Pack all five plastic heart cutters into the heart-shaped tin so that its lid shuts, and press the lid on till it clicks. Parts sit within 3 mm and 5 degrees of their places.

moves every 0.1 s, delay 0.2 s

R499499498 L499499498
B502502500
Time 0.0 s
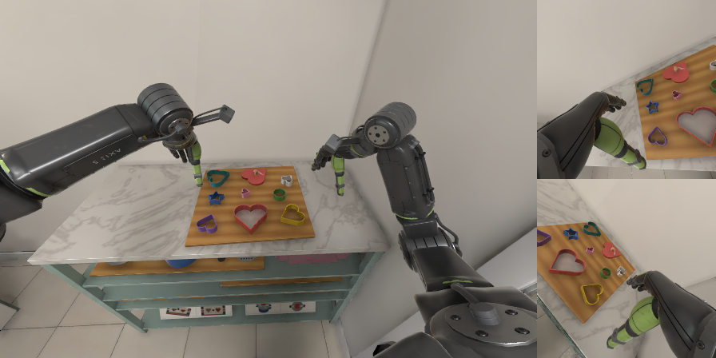C539 R544585359500600500463500593096t515488623i521606624m504606625r487607622l472604602e589597310 L454578358500600499538500407096t515512623i521394624m504394625r487393622l472396602e409544281

B508508500
B516517499
B524526499
R494498501 B532533499
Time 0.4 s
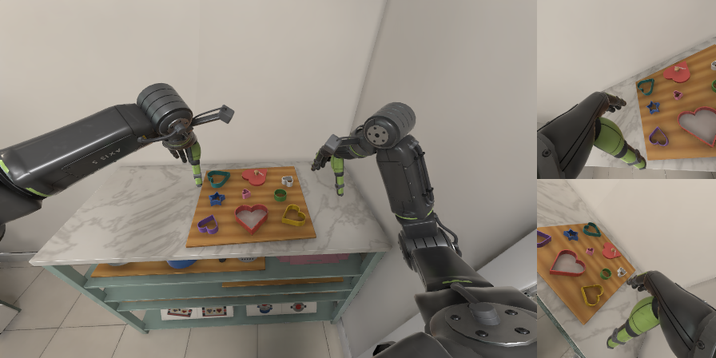C538 R543585359500600500463500593096t515488623i521606624m504606625r487607622l472604602e588598311 L453577358499600500538500407096t515512623i521394624m504394625r487393622l472396602e408545281

B537538499
B541542498
B544545498
B545547498
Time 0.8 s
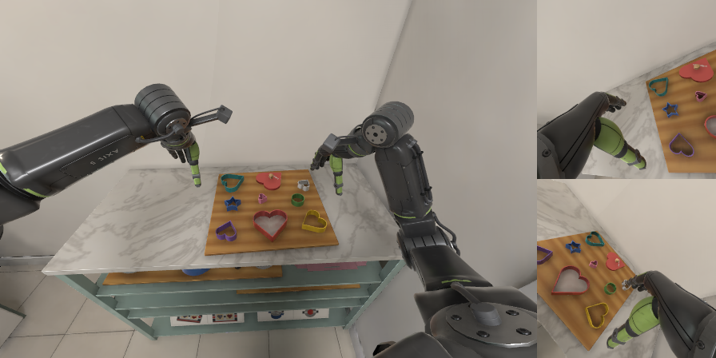C539 R543584359500600500463500593096t515488623i521606624m504606625r487607622l472604602e591597310 L453578358500600499538499407096t515512623i521394624m504394625r487393622l472396602e411545280

L501498498 B545547498
B543545498
B540541498
B535536499
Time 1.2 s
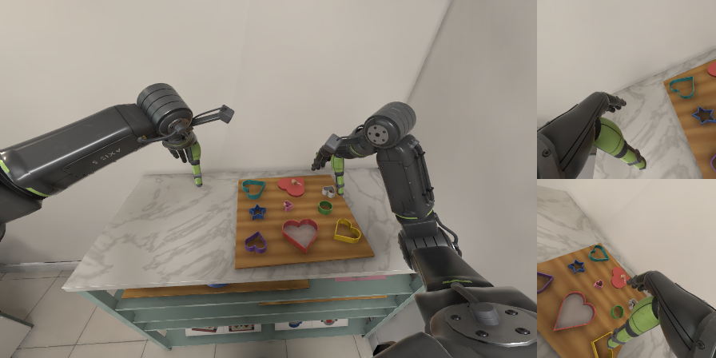C539 R544585359500600500463500593096t515488623i521606624m504606625r487607622l472604602e589597310 L453578358500600499538500407096t515512623i521394624m504394625r487393622l472396602e409544281

B529530499
B522523499
B514515499
hold
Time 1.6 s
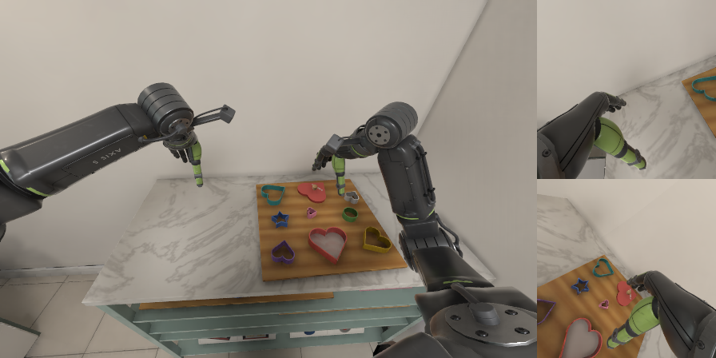C539 R545584358501600500463500593096t515488623i521606624m504606625r487607622l472604602e592597309 L454578357500600499538499407096t515512623i521394624m504394625r487393622l472396602e412544280

hold
hold
hold
hold
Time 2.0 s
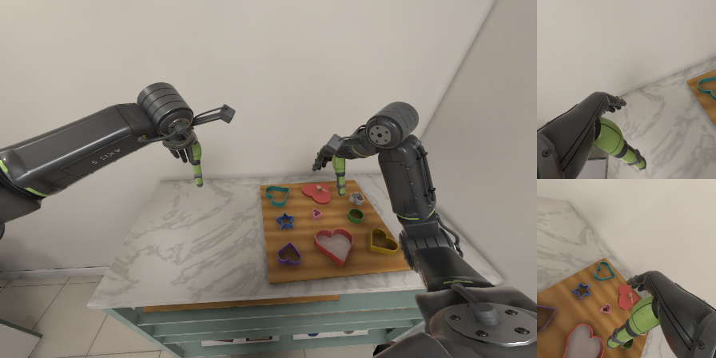C539 R545584358500600500463500593096t515488623i521606624m504606625r487607622l472604602e590597310 L454578357500600500538500407096t515512623i521394624m504394625r487393622l472396602e409544281

hold
hold
hold
hold
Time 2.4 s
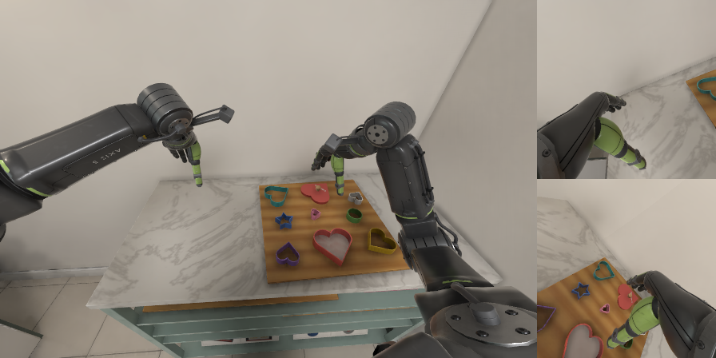C539 R544585359500600500463500593096t515488623i521606624m504606625r487607622l472604602e589597310 L453578358500600499538499407096t515512623i521394624m504394625r487393622l472396602e409544281

hold
hold
Rr500499500
Ri501500500m501500500r500482501l500495503
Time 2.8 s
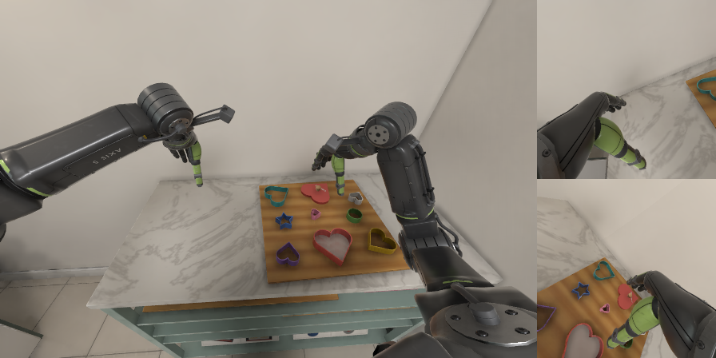C539 R544585359500600500463500593096t515488623i521606624m504606625r487607622l472604602e589597311 L454578358499600499538500407096t515512623i521394624m504394625r487393622l472396602e409544281

Ri502500500r501452490l503467506
Ri502500500m502500500r502439461l507440489
Rr502458450l507444459
Rl502473455
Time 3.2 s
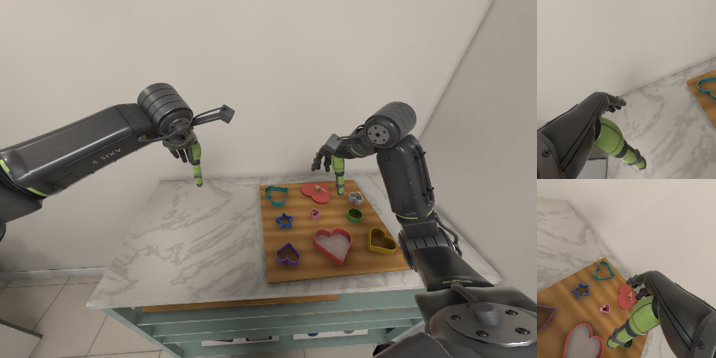C539 R544585359500600500463500593096t515488623i523605624m505606625r488569617l474580609e589597311 L454578358500600499538500407096t515512623i521394624m504394625r487393622l472396602e409544281

Rr501498482l501496474
hold
R499499499t500504501i500494501m500495500r500500495l501501496
R497501500500497500500t500512501i500485501m500488500
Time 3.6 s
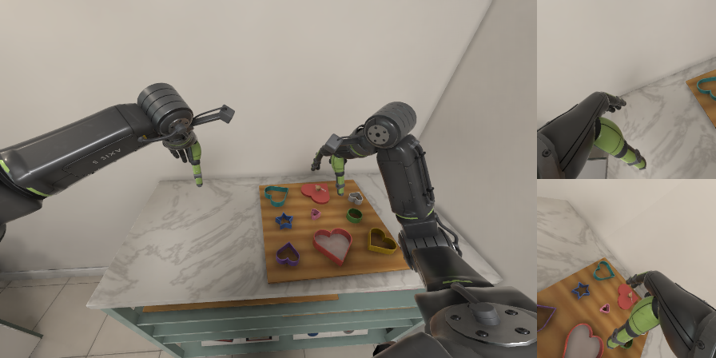C539 R544585359500600500463500593096t515488623i523606624m506606625r490540569l479539564e589597311 L454578358500600499538500407096t515512623i521394624m504394625r487393622l472396602e409544281

R495504502500493500500t500512501i500486501m500488500l500500497e506498497
R491509506500486500500t500513500i501489500m500488500e514494495
R488514509500479500500t500512500i501489500m500488500e518491494
R486519510500473500500t500513500i500489500m500488500e518489494
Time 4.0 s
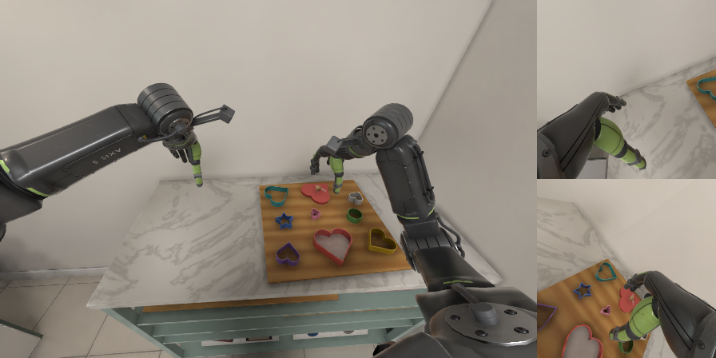C539 R543586360500600500456500590078t515500624i523591626m506594625r490540566l479539560e590597310 L454578358500600499538500407096t515512623i521394624m504394625r487393622l472396602e409544281

R485522510500469500500t500512500i500490500m500488500e508494497
R487523508500468501500t500509499i499496499m500496499
R488523506500467501500t500501500i500497500m500497500
R492523504500467500500t500502500i500497500m500497500
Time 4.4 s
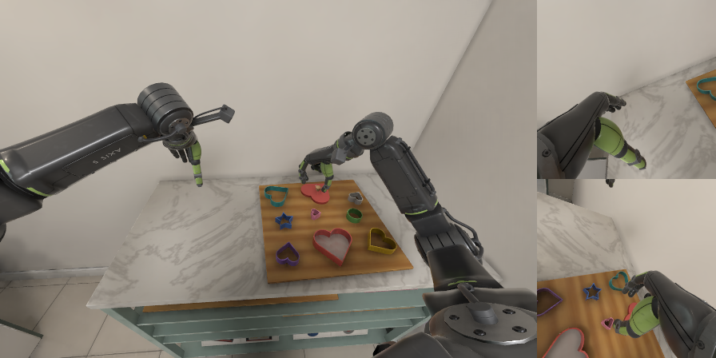C539 R537595365501600499423501564048t515515624i524577626m506579625r490540566l479539560e596593308 L454578358500600499538500407096t515512623i521394624m504394625r487393622l472396602e409544281

R495523503501467500500t501518497i499489499m500489498r500500498l500501498 L499499498
R499523502501467501500t500505500i500497500m500498500r500501500l501500500
R503523502500466501500t500496500i500503500r500500501l500500501
R507523502500466500500t499491501
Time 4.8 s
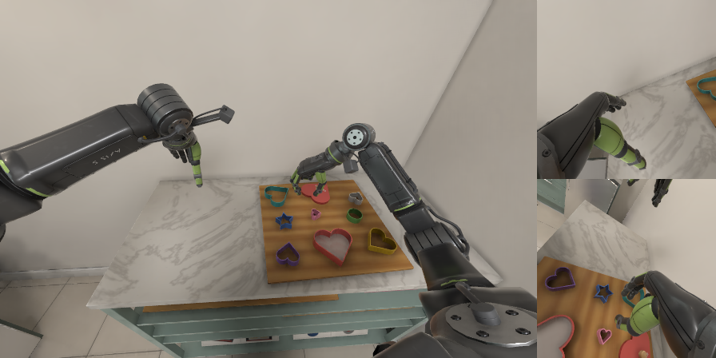C539 R534606367501600500402501520030t516526623i523570625m506572624r490540565l478539559e592595310 L453578358500600499538500407096t515512623i521394624m504394625r487393622l472396602e409544281

R509522501501467500500e490492512
R513522502501467500500e494485513
R517522503501467499500e495480515
R517520503500471500500e494480514
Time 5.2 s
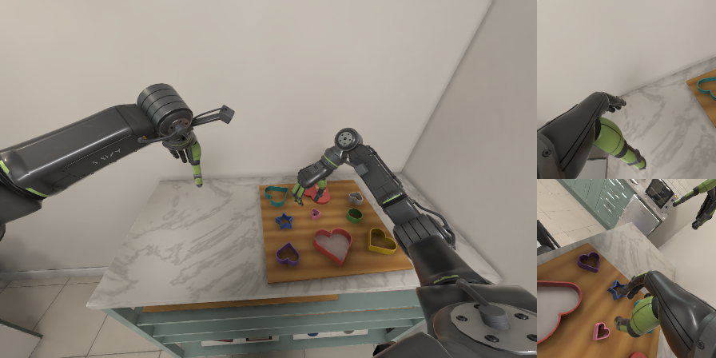C539 R537615368500600500403500476042t515519624i523575625m506575625r490540566l478539560e588593314 L453578358500600499538500407096t515512623i521394624m504394625r487393622l472396602e409544281

R516516504500476500500e492482513
R512510503501483500500e492487510
R507506501501489500500e493492508
R503503500501494500500
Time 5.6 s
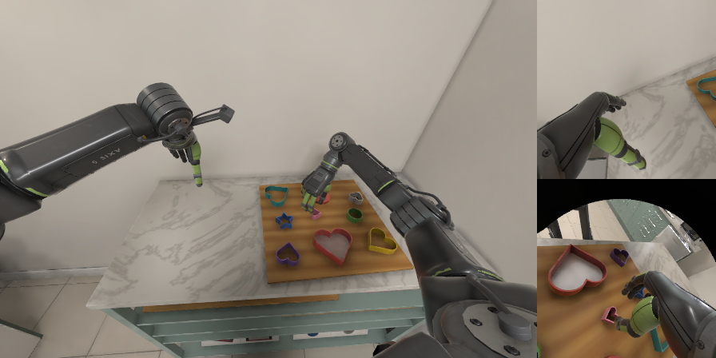C539 R545625370500600500424500435042t515518624i523575625m506575625r490540566l478539560e586585320 L453578358499600499538500407096t515512623i521394624m504394625r487393622l472396602e409544281

hold
hold
hold
hold
R499498498
